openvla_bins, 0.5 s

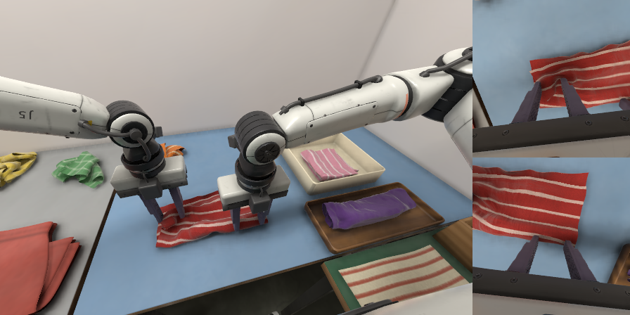R 31 159 425, -1 72 69, 96 -18 20, 54. L -167 145 437, 1 77 64, 97 -17 19, 42. Base. Head -15 42. Camera 437, 0 -74 -67

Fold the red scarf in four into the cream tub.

128 136 135 128 128 128 107 128 137 136 128 127 127 83 128 128 128 128 128
